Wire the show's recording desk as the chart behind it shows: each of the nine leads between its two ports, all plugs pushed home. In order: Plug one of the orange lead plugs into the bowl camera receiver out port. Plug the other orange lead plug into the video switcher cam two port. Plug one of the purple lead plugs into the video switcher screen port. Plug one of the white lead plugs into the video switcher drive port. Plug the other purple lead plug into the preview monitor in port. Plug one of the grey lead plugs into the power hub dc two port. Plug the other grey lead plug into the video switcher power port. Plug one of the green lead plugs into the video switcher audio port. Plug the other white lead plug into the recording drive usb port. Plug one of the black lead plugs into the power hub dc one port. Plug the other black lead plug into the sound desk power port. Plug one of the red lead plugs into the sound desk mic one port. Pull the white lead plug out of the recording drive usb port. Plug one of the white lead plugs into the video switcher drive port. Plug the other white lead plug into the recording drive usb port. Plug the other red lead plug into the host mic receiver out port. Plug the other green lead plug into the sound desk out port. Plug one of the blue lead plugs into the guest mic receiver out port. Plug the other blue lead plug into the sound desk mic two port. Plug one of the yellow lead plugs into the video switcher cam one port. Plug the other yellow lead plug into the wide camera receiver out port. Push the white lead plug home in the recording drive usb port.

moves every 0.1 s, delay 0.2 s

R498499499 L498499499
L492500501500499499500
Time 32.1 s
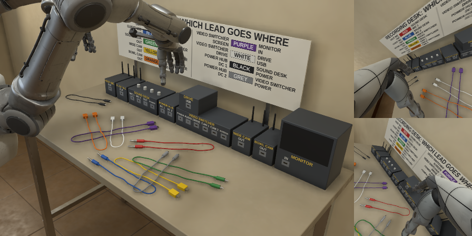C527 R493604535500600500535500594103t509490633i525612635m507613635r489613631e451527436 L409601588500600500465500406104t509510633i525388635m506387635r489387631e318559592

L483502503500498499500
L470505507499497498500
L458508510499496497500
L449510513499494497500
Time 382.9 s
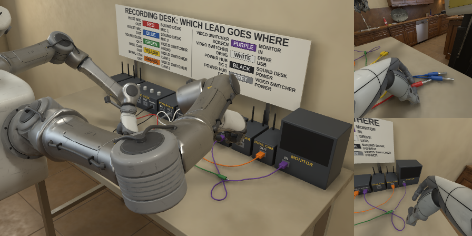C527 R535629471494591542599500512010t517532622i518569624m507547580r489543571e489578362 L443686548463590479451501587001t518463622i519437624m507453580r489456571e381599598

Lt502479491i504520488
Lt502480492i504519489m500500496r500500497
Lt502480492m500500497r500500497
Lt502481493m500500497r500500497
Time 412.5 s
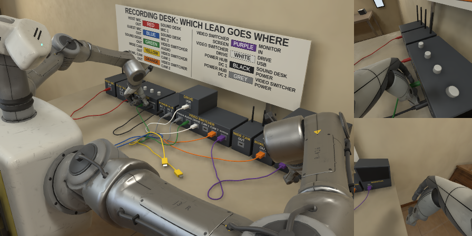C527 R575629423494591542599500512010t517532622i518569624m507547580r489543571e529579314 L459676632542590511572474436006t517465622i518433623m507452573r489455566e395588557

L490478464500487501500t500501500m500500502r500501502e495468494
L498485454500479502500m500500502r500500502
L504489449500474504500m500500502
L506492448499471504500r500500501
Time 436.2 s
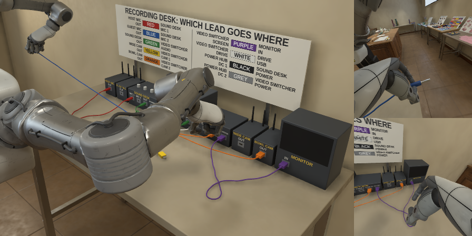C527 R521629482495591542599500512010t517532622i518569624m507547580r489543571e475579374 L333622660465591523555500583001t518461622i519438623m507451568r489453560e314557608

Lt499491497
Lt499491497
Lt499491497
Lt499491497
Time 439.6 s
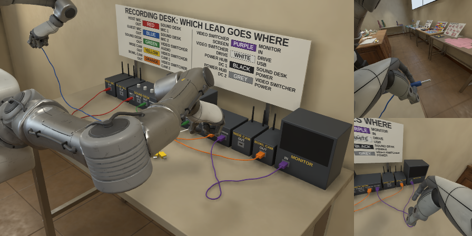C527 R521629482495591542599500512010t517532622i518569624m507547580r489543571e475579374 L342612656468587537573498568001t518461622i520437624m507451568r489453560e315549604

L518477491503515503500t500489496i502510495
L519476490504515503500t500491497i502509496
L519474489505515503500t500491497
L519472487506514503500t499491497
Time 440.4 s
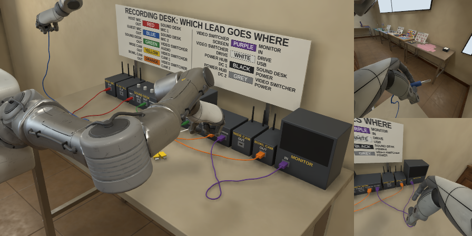C527 R521629482495591542599500512010t517532622i518569624m507547580r489543571e475578374 L359591648481578560595499531001t518461622i520437624m507451568r489453560e319534594

L520465478508511502500t500491497e507480481
L518465479508511502500t500491497e506481480
L514467483507509501500t500491497e504483481
L509469489506507501500t500491497e501486484
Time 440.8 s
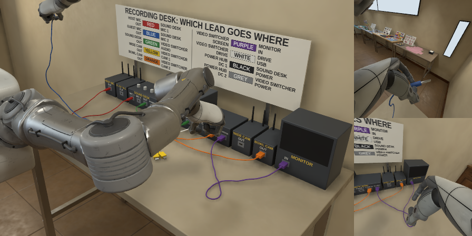C527 R521629482495591542599500512010t517532622i518569624m507547580r489543571e475579374 L369576640491570571599500513001t518461622i519437624m507451568r489453560e321526586

L501474497504505500500t500491497e498491490
L495480503t500491497e495495494
L492487505t500491497e496497497
L493491505t500491497
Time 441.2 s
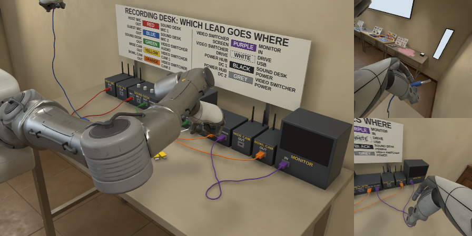C527 R521629482495591542599500512010t517532622i518569624m507547580r489543571e475578374 L373564637497565576600500504001t518461622i520437624m507451568r489453560e319521581

L495494503t500491497
L497496501t500491497
Lt500491497
L498499500t500491497
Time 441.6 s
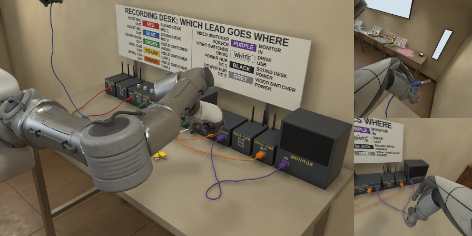C527 R521629482495591542599500512010t517532622i518569624m507547580r489543571e475578374 L371561639497565576600500504001t518461622i520437624m507451568r489453560e318521580

Lt500491497
Lt500491497
Lt500491497
Lt500491497
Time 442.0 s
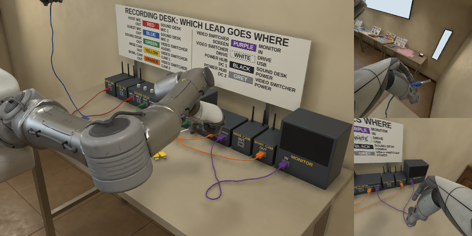C527 R521629482495591542599500512010t517532622i518569624m507547580r489543571e475578374 L371560639497565576600500504001t518461622i520437624m507451568r489453560e318521580

L497500500t500491497
Lt500491497
Lt500491497
Lt500491497
Lt500491497
Lt500491497
L497506501499501500500t500491497
L496516503497503501500t500491497
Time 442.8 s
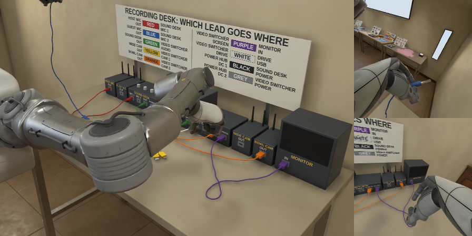C527 R521629482495591542599500512010t517532622i518569624m507547580r489543571e475578374 L370561639497565576600500504001t518461622i520437624m507451568r489453560e317521580

L495530507494504501500t500491497
L494542510491505501500t500491497
L493551511489507501500t500491497
L492555511489507501500t500489496i501511494e493518517
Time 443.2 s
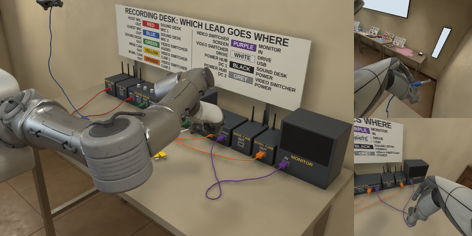C527 R521629482495591542599500512010t517532622i518569624m507547580r489543571e475578374 L370570640499569573600501499001t518461622i520437624m507451568r489453560e315525585

L492555511489507500500t501486495i502513493e494519516
L493554510488507500500t501484494i503515492e495520517
L493555511488508501500t501482493i503517491e495523519
L494556511488508501500t501481491i503519489e495529523
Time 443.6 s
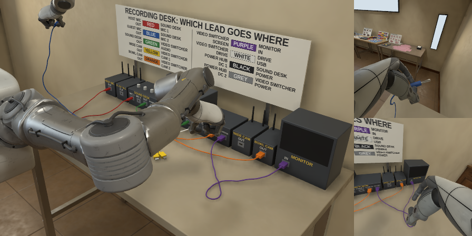C527 R521629482495591542599500512010t517532622i518569624m507547580r489543571e475579374 L368593645505579561599502489000t518461622i519438623m507451568r489453560e312533592

L498556510489508501500t502480491i500519488
L505555508491509500500t502481491e504529521
L515552504494510500500t502481492e513527520
L525548501496511500500t502481492
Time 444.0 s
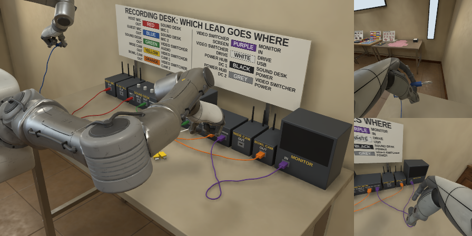C527 R521629482495591542599500512010t517532622i518569624m507547580r489543571e475578374 L367617649509588546598502478000t518460622i519438623m507451568r489453560e312544601

L533544497498512500500t502481492
L538541495499513499500t502480492
L540540494500513499500t502480492
L540539495501512499500t502480492
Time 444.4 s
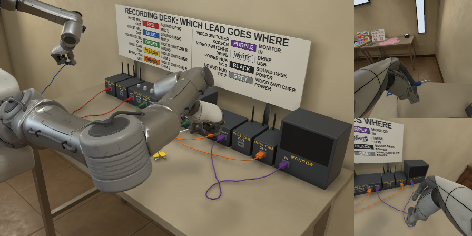C527 R521629482495591542599500512010t517532622i518569624m507547580r489543571e475578374 L378637649515591540593501463000t518460622i519438623m507451568r489453560e324552607

L540539495501512499500t502480492
L541539495500512499500t501480492e543521504
L540539497500512499500t501480491
L539538499500511499500t501480491
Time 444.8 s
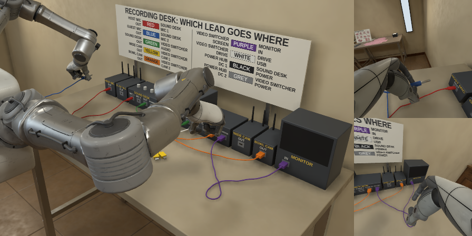C527 R521629482495591542599500512010t517532622i518569624m507547580r489543571e475579374 L395654647521591537585501448000t518460622i519438623m507451568r489453560e341561610

L534535505501508499500t501480491
L528531513501505499500t501480492
L521524516t501480492
L516517515t501480492
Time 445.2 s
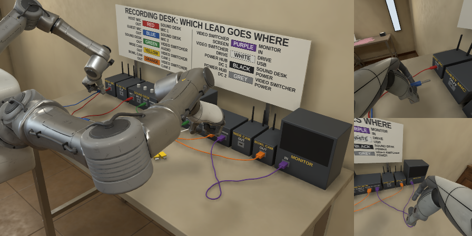C527 R521629482495591542599500512010t517532622i518569624m507547580r489543571e475579373 L411671648526591533578501437000t518460622i519438623m507451568r489453560e355572611

L511510512t501480492
L508505509t501480492
L505502506t501480491
L503501504t501486494i503514492m500500499
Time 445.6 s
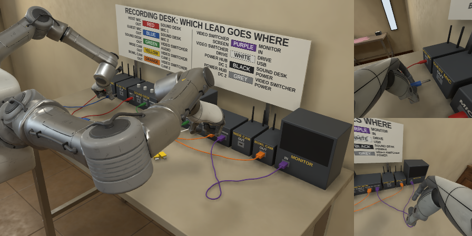C527 R521629482495591542599500512010t517532622i518569624m507547580r489543571e475579373 L418678654527591533577501437000t518460622i519438623m507451568r489453560e360578611

L501500503t500492497i502509496
Lt500492497
Lt500491497
Lt500490497
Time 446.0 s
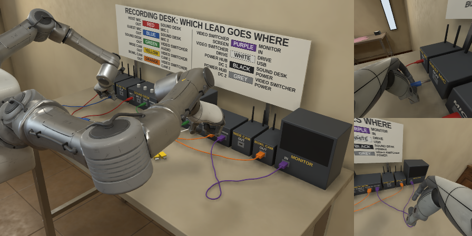C527 R521629482495591542599500512010t517532622i518569624m507547580r489543571e475579373 L419678655527590533577501436001t518461622i519438623m507451567r489453560e361579611

Lt500490497
Lt500490497
Lt500490497
L500499501499499500500t500490497m500500501
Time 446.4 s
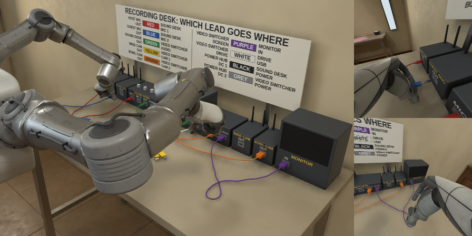C527 R521629482495591542599500512010t517532622i518569624m507547580r489543571e475579373 L419678655527590534577501436001t518461622i520438623m507451567r489453560e361579611

L503499504499498500500t500490497
L505499506499497500500t500490496
L505499506t500490496
L504499504t500490496
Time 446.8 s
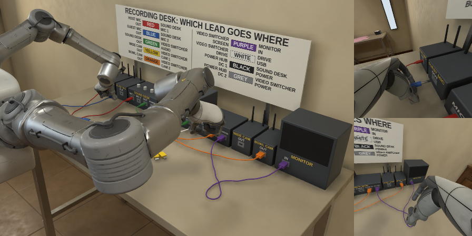C527 R521629482495591542599500512010t517532622i518569624m507547580r489543571e475579373 L420678656526591533578500438001t518461623i520438623m507451568r489453560e362580611

L502499503t500491497
Lt500491497
L499499501t500490497
Lt500490497
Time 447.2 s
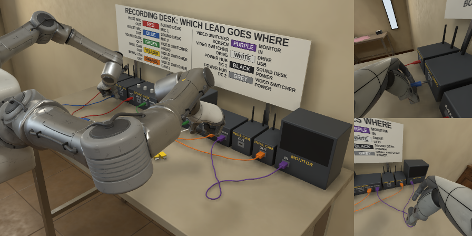C527 R521629482495591542599500512010t517532622i518569624m507547580r489543571e475579373 L422678658526591533579500439001t518461622i520438623m507451568r489453560e363581610

L499499500t500490497
Lt500490497
Lt500490496
L499499501t500490496
L502499504t500490496
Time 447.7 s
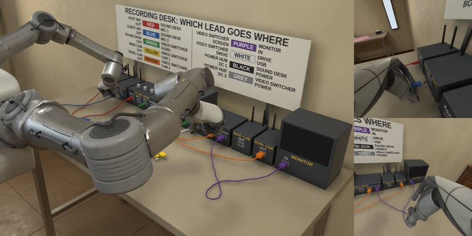C527 R521629482495591542599500512010t517532622i518569624m507547580r489543571e475579373 L422678658526591533579500439001t518461623i520438623m507451568r489453560e363581610

L505499507t500490497i501509496
L507499508t500491497
L507499508t500489496i501510495
L506500507t500487495i502512494
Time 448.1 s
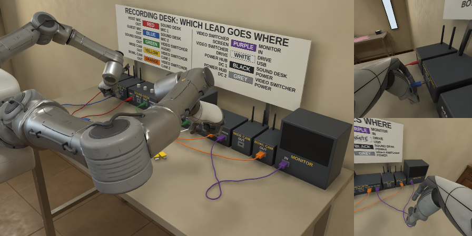C527 R521629482495591542599500512010t517532622i518569624m507547580r489543571e475579373 L424678660526591533579500439001t518461622i519438624m507451568r489453560e365583610

L504499506t501485494i503514492
L504499506t501483493i503516491
L505499506t501481493i504517490
L505499506t501480492i504519489
